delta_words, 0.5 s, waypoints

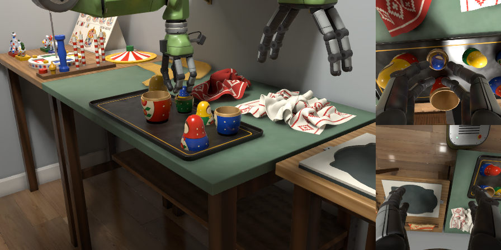R 197 164 732, 0 100 0, -68 0 73, 126, tips 18 -74 147, 18 74 147, -18 74 147, -18 -74 147. L -35 319 1127, 0 100 0, 51 0 -86, 34, tips 18 24 148, 18 -25 147, -18 -14 144, -18 14 144. Camera 399, -1 36 93, 100 3 0

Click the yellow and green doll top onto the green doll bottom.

R right 0 L right 50 up 20 near 57 cw 12 open 9t500504499i500495500m500486503r500513503
